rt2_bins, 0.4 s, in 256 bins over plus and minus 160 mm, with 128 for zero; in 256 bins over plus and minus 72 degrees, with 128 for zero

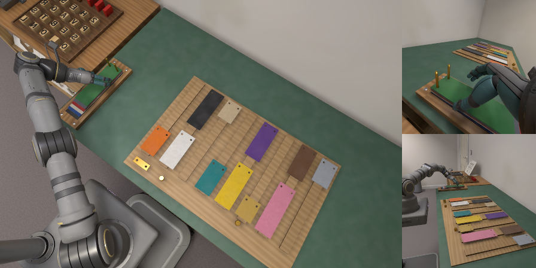R 457 397 909, 58 -1 -81, 14 -98 11, 65, tips 12 1 105, 18 78 105, 4 79 106. Base. Camera 246 -166 1702, 30 17 -94, 59 -81 4

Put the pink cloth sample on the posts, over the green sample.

0 129 69 138 129 124 129 48 128 128 128 128 128 128 128 128 127 128 128 128
